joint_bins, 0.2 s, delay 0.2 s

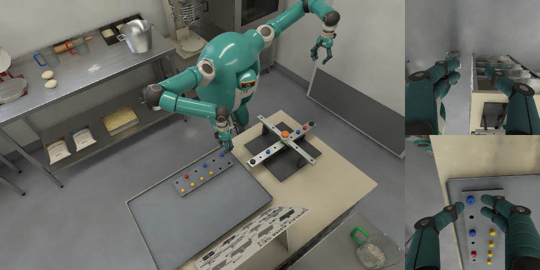R joints 70 106 -67 132 95 -72 52, 320 -374 80, 4 -1 -100, 99 -13 4, 27, tips 0 -23 146, 12 22 147, -12 21 146. L joints 75 103 -45 120 -68 97 33, 340 369 221, 1 0 -100, 99 -14 1, 40, tips 0 29 146, 12 -29 146, -12 -28 146. Torso joints 475. Base. Camera 892 -880 1099, -53 36 -76, 65 75 -10

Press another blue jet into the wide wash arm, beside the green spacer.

128 128 128 128 128 128 128 53 128 128 128 128 128 128 128 128 128 128 128 128 128 128 128 128 82 128 128 128 128 128 128 128 128 128 128 128 128 128
